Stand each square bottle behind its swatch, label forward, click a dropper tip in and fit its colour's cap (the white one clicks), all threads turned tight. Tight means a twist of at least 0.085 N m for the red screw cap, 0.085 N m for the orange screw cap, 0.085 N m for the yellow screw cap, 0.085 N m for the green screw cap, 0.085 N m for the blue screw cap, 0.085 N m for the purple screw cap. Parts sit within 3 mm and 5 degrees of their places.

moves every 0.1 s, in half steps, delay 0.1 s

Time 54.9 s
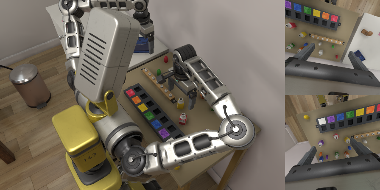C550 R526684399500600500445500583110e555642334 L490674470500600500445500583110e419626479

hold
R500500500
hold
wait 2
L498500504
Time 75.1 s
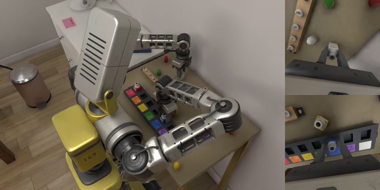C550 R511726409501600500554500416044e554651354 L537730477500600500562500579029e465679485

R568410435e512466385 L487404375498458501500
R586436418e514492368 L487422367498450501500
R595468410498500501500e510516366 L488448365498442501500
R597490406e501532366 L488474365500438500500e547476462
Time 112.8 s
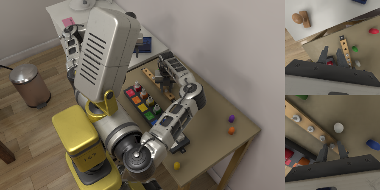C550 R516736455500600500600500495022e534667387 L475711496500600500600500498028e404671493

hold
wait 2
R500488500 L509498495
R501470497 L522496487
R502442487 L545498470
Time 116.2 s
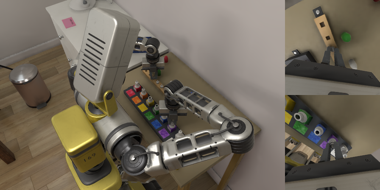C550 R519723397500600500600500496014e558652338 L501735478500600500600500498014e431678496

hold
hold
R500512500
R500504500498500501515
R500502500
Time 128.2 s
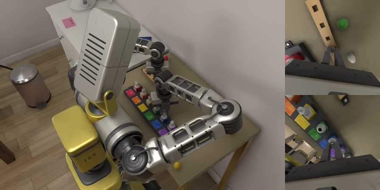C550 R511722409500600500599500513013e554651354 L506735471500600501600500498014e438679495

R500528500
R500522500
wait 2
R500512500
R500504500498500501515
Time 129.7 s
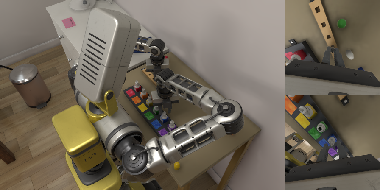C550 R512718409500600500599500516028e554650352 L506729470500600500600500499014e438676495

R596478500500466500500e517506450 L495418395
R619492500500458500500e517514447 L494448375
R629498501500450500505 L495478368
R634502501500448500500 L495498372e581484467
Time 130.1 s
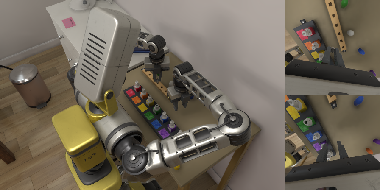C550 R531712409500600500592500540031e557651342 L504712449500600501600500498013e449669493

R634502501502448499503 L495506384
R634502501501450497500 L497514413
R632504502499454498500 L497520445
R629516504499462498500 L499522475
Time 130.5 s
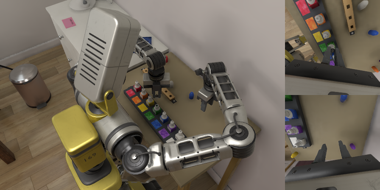C550 R560712409499600500571500571039e560657337 L503713425500600501600500498013e465667485

R619532503502468499500 L500522493
R593554502502478499500 L500516500
R562568502501486497500 L500510500
R531558505
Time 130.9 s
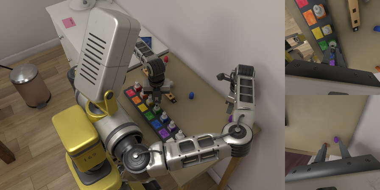C550 R585719408499600500553501585039e560663341 L503717422500600500600500498014e467669484

R511536503
hold
R498504501
R499502503500500500500
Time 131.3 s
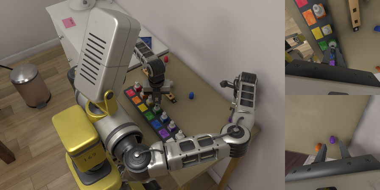C550 R589727409500600500550500587039e560667343 L503717422500600500600500498014e467669484

hold
hold
R498508501 L498506501
R497522502500498500500 L498512501
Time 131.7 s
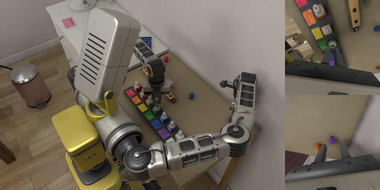C550 R589728409500600500550500587039e560668343 L503717422500600500600500498014e467669484

R498546501 L500514500
R498560501 L500514500
R500548500 L500518500
R500524500500500500461 L500522500
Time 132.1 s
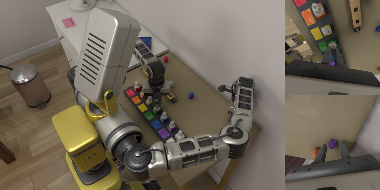C550 R589736409500600500549500587039e560672344 L503720422500600500600500498014e467671484

R500510500 L498526501
R501506502 L498530501
L499522503498500501500
L498522501
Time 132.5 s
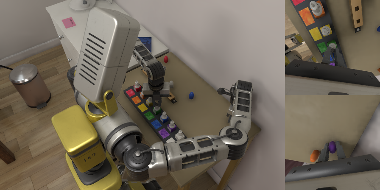C550 R589739409500600500549500587023e560673344 L503722422501600500600499498014e467672484

hold
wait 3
L498512501
L498504501501500502515
L498502501
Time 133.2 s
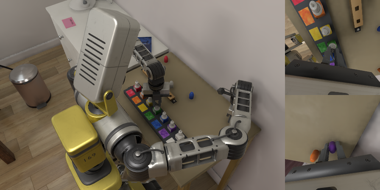C550 R589739409500600500549500587023e560673344 L503722422501600500600499498013e467672484

hold
hold
R499502498500498500500 L501496502
R495490499500490500500 L502488503500494500500
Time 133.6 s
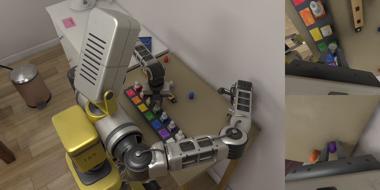C550 R589739409500600500549500587023e560673344 L503722422500600500600500498028e467672484

R486472497500478500500 L502478511500482500500
R468438494500454500500e503464477 L503466531500464500500
R447414490500430500500e502450468 L504458556500444500503
R421402485500412500500e500448458 L504470588500426500500
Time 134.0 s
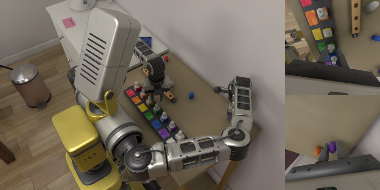C550 R584730408500600500526500597023e561669341 L503716427500600500598500518030e464670486

R400406481498404501500e498454462 L507488612500414500504
R383428477498400501500e497464464 L508498629500410500500
R372456474498400501500 L508500633500410500503
R368480475498400501500 L508502633500410500500
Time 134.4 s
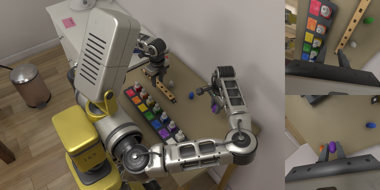C550 R562713404501600500456500590023e560660333 L505713451500600500568500573038e449668493

R368494475499400503500 L510504632500410500500e452500510
R373500476499400503500 L509512628503414501500e466500506
R382502478498402501500 L508524614503420501500e479504504
R401504483498404501500 L506548587502438499500
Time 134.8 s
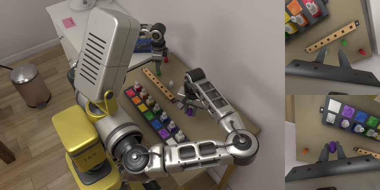C550 R534711399501600500407500536023e560658331 L507715479500600500509500600038e438669495

R422504487499412503500 L504564561502460499500
R450508491499432503500 L503554531500480500500
R471512494500456500500e498502515 L503534510
R487514498500478500500 L502516499502500499500
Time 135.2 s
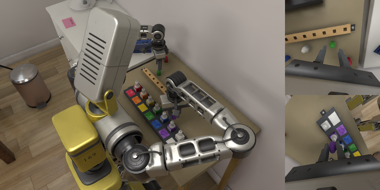C550 R520712397500600500402500479023e560659337 L508726491500600499482501598038e436673496

R496512500 L501506497
R500508500
R500504500
hold
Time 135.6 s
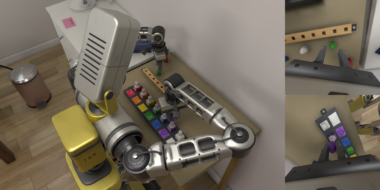C550 R519714397500600500404500473023e560660338 L508728490500600500482500598038e436674496

R500502500
hold
hold
R499510498 L500510500
R501522497 L500522500
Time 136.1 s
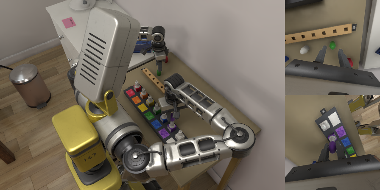C550 R519715397500600500404500474023e560660338 L508728490500600500482500598038e436674496

R502530499 L500546500
R500532500 L500562500
R500528500 L500548500
R500522500 L500524500500500500462
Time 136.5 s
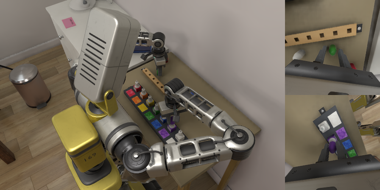C550 R519721397500600500404500474023e561663338 L508738490500600500482500598038e436677496

R500516500
R500512500500506500500
R500506500500532500500 L498502501
R500504500500562500500
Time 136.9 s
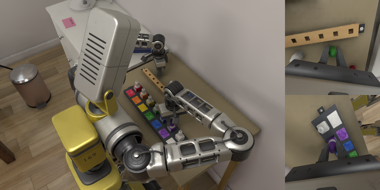C550 R519724397500600500402500478023e561665338 L508739490500600500482500598023e436678496

R498504501500588500500e500492500
R498504501500606500500
R498504501500614500500
R498504501500616500500
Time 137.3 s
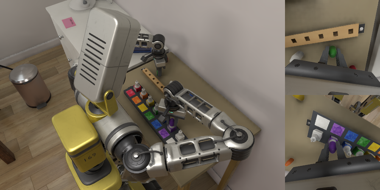C550 R518724397500600500410500544023e561664338 L508739490500600500482500598023e436678496

R498504501500618500500e500492500
R498504501501618502500
R499504503500616500500
R501504502500616500500e498490501
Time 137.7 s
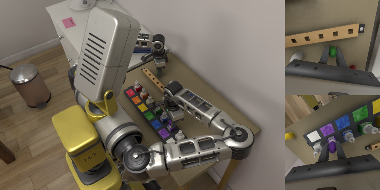C550 R518724397500600500474500597023e560663339 L508739490500600500482500598023e436678496

R501504502500618500500
R501504502500618500500
R501504502500616500500
R501504502500616500500e499488498
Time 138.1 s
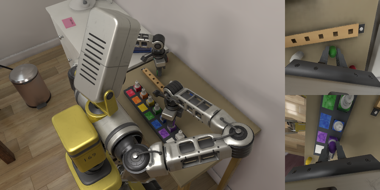C550 R518724397500600500556500583023e560661339 L508739490500600500482500598023e436678496

R503504501500618500500
R503504501500618500500
R503504501500616500500
R503504501500616500500e497490502
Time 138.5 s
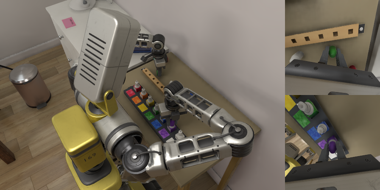C550 R518724397500600500599500511023e560659339 L508739490500600500482500598023e436678496

R503504501500618500500
R502504499500618500500
R502504499500616500500e497488499
R502504499500616500500
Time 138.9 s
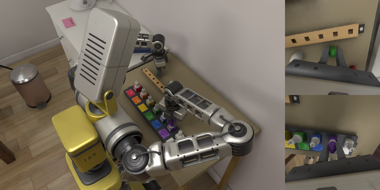C550 R519724397500600500574500432023e559657339 L508739490500600500482500598023e436678496

R502504499500618500500
R502504499498618501500
R501504497498616501500e495486503
R501504497500614500500
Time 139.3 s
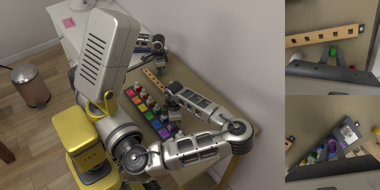C550 R519724397500600500497500400023e559655339 L508739490500600500482500598023e436678496

R499504498500600500500
R499504498500580500500
R500504500500548500500
hold
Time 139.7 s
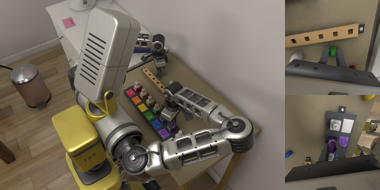C550 R519725397500600500436501423023e558652339 L508739490500600500482500598023e436678496

hold
hold
R500500500
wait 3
R501500502500500500513
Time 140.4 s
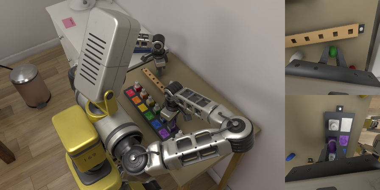C550 R519725397500600500434500425023e558652339 L508739490500600500482500598023e436678496

hold
hold
hold
R500500500500488500500
R498500501500460500500
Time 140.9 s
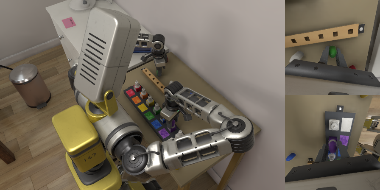C550 R519724397500600500434500425036e558652339 L508739490500600500482500598023e436678496

R498500501500428500500
R498500501500402500500
R500500500500388500500
R500500500500384500500e503510498
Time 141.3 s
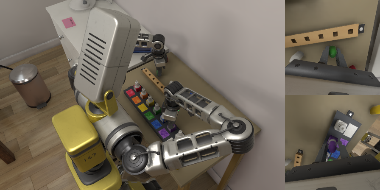C550 R519724397500600500476500403036e559654339 L508739490500600500482500598023e436678496

R500500500500382500500
R500500500500382500500
R501500502500382500500
R501500502500382500500e503508498
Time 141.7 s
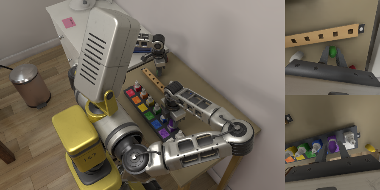C550 R518724397500600500559500419036e559657339 L508739490500600500482500598023e436678496

R500502500500382500500
R500500500500382500500
R500500500500382500500
R500500500500382500500e502506499
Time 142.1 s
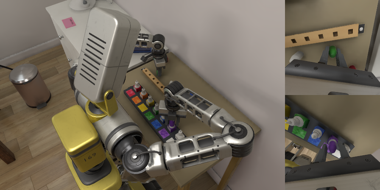C550 R519724397500600500600500494036e560659339 L508739490500600500482500598023e436678496

R500500500500382500500
R500500500500382500500
R500502500500388500500
R500502500500402500500e502506499
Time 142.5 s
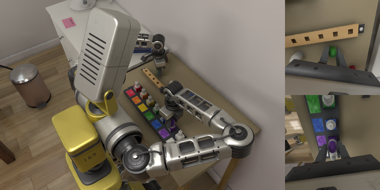C550 R519724397500600500568500573036e560661339 L508739490500600500482500598023e436678496

R501500502500428500464
R501498502500464500500
R500500500
hold
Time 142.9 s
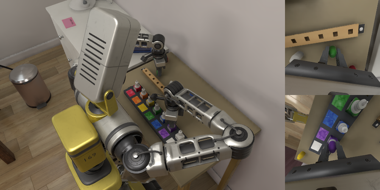C550 R519724397500600500522500598023e560662339 L508739490500600500482500598023e436678496

R500500500500512500500
R500500500500542500500
R500500500500572500500
R500500500500598500500e499488498
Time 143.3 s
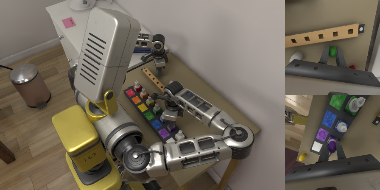C550 R519724397500600500535500594022e560662339 L508739490500600500482500598023e436678496

R500500500500612500500
R500500500500618500500
R500502500500618500500e497488502
R500502500500618500500
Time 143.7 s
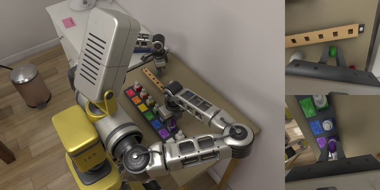C550 R519725397500600500591500542022e560660339 L508739490500600500482500598023e436678496

R500500500500618500500
R500500500500618500500
R501500502500618500500e499488498
R501502502500618500500
